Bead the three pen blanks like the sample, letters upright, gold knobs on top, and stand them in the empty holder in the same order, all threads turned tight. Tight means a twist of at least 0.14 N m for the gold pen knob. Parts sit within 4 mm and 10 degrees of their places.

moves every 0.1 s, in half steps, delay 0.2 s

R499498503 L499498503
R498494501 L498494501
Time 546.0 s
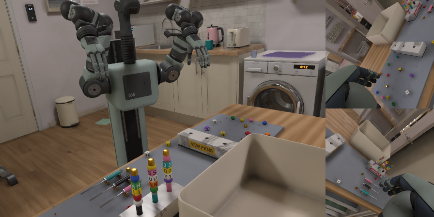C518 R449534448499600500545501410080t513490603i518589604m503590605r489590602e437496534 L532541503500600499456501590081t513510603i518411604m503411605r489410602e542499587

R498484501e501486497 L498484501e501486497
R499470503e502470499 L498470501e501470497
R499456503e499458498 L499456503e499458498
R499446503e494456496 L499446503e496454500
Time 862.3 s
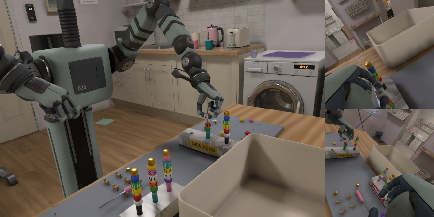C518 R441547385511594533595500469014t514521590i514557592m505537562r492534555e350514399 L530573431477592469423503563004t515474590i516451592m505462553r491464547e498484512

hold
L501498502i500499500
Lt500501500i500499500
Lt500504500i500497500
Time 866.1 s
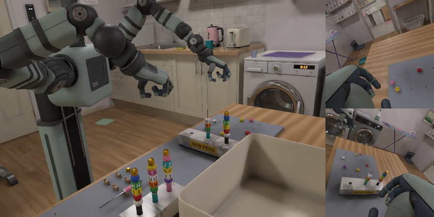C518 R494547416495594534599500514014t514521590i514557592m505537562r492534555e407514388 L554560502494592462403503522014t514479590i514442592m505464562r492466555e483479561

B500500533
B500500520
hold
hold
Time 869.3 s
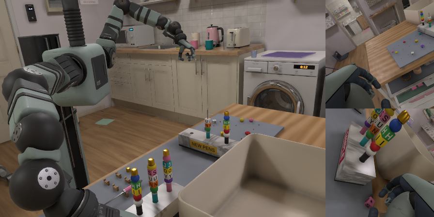C518 R475593334499600506599500511014t514521590i514557592m505537562r492534555e421528387 L528547566482594471416500555014t514479590i514442592m505464562r492466555e452475602

hold
hold
R500496504
hold
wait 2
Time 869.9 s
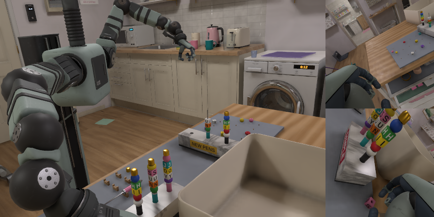C518 R475593335499600506599500511014t514521590i514557592m505537562r492534555e421528387 L528547566482594471416500555014t514479590i514442592m505464562r492466555e452475602

R504514503
R511528504
R508532503
R504524503
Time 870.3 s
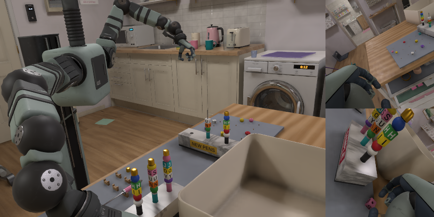C518 R475595335499600506599500511014t514521590i514557592m505537562r492534555e421528387 L528547566482594471416500555014t514479590i514442592m505464562r492466555e452475602

R499514503
hold
hold
Rt500502500i500498500
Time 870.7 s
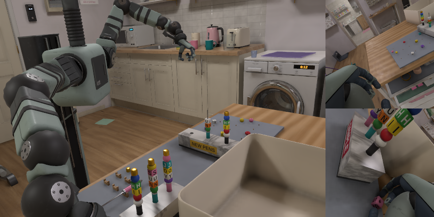C518 R477600335499600506599500511014t514521590i514557592m505537562r492534555e421531386 L528547566482594471416500555014t514479590i514442592m505464562r492466555e452475602

Rt500505500i500495500
hold
Ri500495500
Rt500502500i501495500
Ri501495500
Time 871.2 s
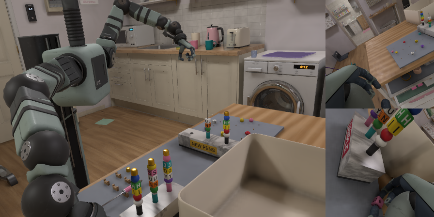C518 R477600335499600506599500511008t514525590i515554592m505537562r492534555e421531386 L528547566482594471416500555014t514479590i514442592m505464562r492466555e452475602

Rt500502500i501495500
Rt500499499i500499499
Rt500502498i500497497m500500499r500500499
Rt501505497i501495496m500500497r500500497
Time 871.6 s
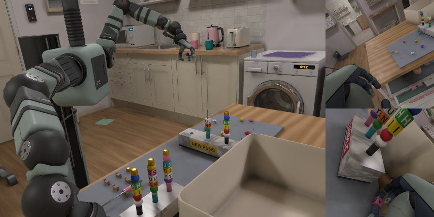C518 R477600335499600506599500511004t514526591i515549593m505537562r492534555e421531386 L528547566482594471416500555014t514479590i514442592m505464562r492466555e452475602

hold
Rt501506498i501494498m500500497
Rm500500497r500500498
Rr500500498
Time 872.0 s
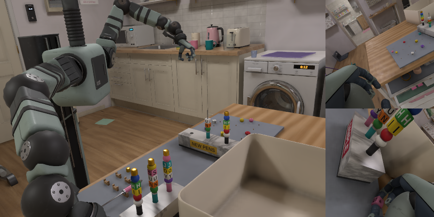C518 R477600335499600506599500511004t515526589i516549591m505537559r492534553e421531386 L528547566482594471416500555014t514479590i514442592m505464562r492466555e452475602

Rt501506498m500500497r500500498
R499496503
R499488503m500500498r500500498
R499476503m500500498
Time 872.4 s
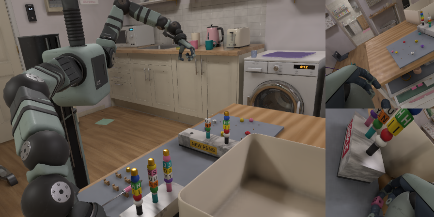C518 R477600335499600506599500511004t515526590i515549592m505537556r492534551e421531386 L528547566482594471416500555014t514479590i514442592m505464562r492466555e452475602

R497456504
R497436504i501494497m500501498r500501498
R499408503500496500500
R500388504500494500500e537452513
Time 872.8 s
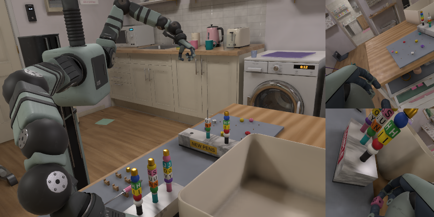C518 R477594335500600505599500511004t515526590i515549592m505537554r492534549e421529387 L528547566482594471416500555014t514479590i514442592m505464562r492466555e452475602

R504378513500492500500e544448517
R510382526500490500500r499501499e538446519
R527402551500484500500
R544432578499480498500
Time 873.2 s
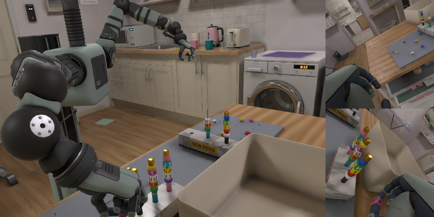C518 R477571336500600505599499515004t515526590i515549592m505538553r492535547e427519389 L528547566482594471416500555014t514479590i514442592m505464562r492466555e452475602

R556464597502480499500
R559486605502480499500
R562496606501480497500
R562496606501480497500
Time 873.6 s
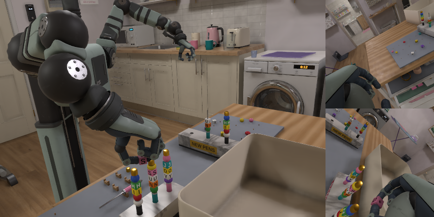C518 R487558353500600505596499529004t515526590i515549592m505538553r491536547e426510391 L528547566482594471416500555014t514479590i514442592m505464562r492466555e452475602

R562496606501480497500
R563498607501482497500
R563498607501482497500
R562498606501480497500
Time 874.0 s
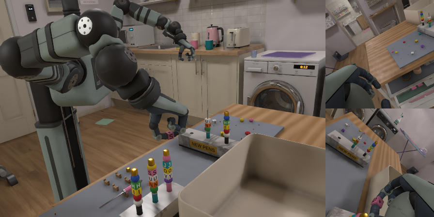C518 R501558375500600505590498543004t515526590i515549592m505538553r491536547e422511390 L528547566482594471416500555014t514479590i514442592m505464562r492466555e452475602

R562500606501480497500
R562502606501482497500
R562506606501480497500e555496518
R561512604501480497500
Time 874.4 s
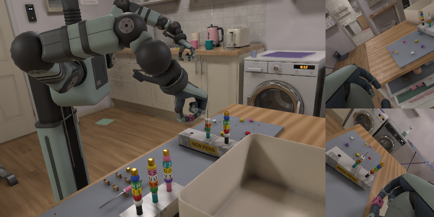C518 R514559398500600505583497555004t515526590i515549592m505538553r491536547e428510392 L528547566482594471416500555014t514479590i514442592m505464562r492466555e452475602

R560518602501482497500
R556518597501482497500
R544516577501486497500
R529510551501492497500
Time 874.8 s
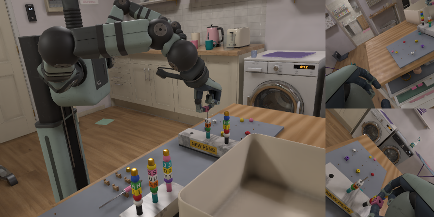C518 R528562420501600505575496566004t515526590i515549592m505538553r491536547e440508397 L528547566482594471416500555014t514479590i514442592m505464562r492466555e451475602

R512504525501496497500
hold
hold
hold
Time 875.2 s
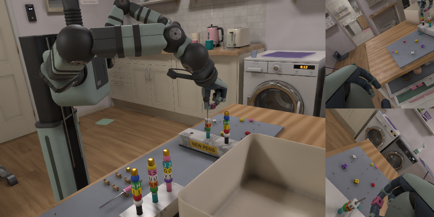C518 R533564430501600506571495571004t515526590i515549592m505538553r491536547e448508401 L528547566482594471416500555014t514479590i514442592m505464562r492466555e451475602

hold
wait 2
R496500497
hold
hold
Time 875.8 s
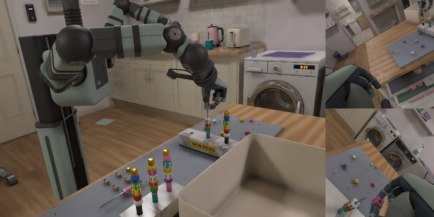C518 R533564429502600506571495570004t515526590i515549592m505538553r491536547e448508401 L528547566482594471416500555014t514479590i514442592m505464562r492466555e451475602

R498498501
hold
R493498508498496501500
R482500518498488501500
R479504521498484501500
R485510514
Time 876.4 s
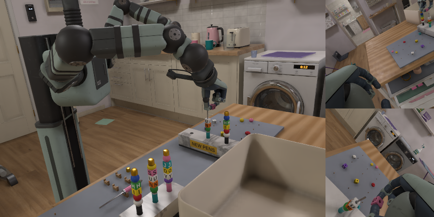C518 R533564430501600506570495571004t515526590i515549592m505538553r491536547e448508401 L528547566482594471416500555014t514479590i514442592m505464562r492466555e451475602

R492514506501496502500
R496520502
R498524501
R498530501
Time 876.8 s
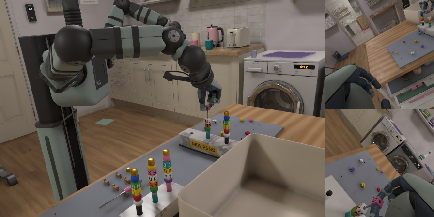C518 R530566432500600505565496576004t515526590i515549592m505538553r491536547e447508401 L528547566482594471416500555014t514479590i514442592m505464562r492466555e451475602

R497526499499500498500t500503499i501497498
R497514499t499500500i500499500
Rt500499500i500501500
Rt500499500
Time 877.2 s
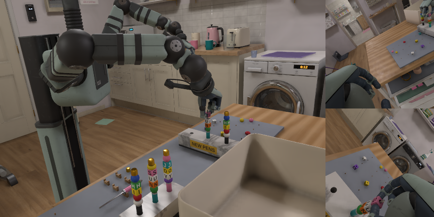C518 R530572433500600505564496576004t515526590i515549592m505538553r491536547e448511400 L528547566482594471416500555014t514479590i514442592m505464562r492466555e451475602

Rt501499500i500501500
Rt500498500i500501500
R498498501t500494501i499506499
Rt499494500i499508499m500499504r500499504
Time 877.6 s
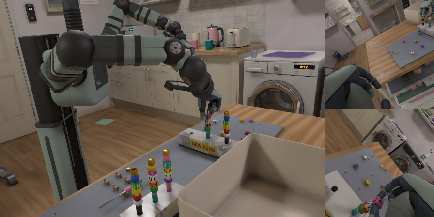C518 R530573432500600505564496576006t515525590i515550592m505538553r491536547e448511400 L528547566482594471416500555014t514479590i514442592m505464562r492466555e451475602

Rt499497500m500498506r501498505
Ri500503500m500499507r501498506
Rt500502500m500500505r500499505
Rm500500504r500500504
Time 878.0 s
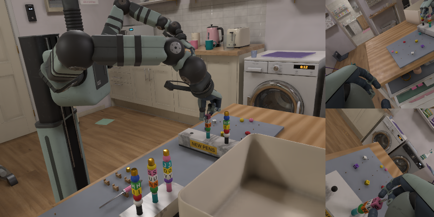C518 R530572432500600505564496576015t514519590i514557591m505537556r491535550e448511400 L528547566482594471416500555014t514479590i514442592m505464562r492466555e451475602

hold
hold
hold
Re503486507
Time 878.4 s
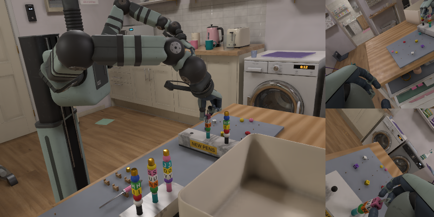C518 R530572433500600505564496576013t514521590i515558591m505536562r492534555e448511400 L528547566482594471416500555014t514479590i514442592m505464562r492466555e451475602

Re502470514
Re504464518
Re505466520
R498498501e508468521
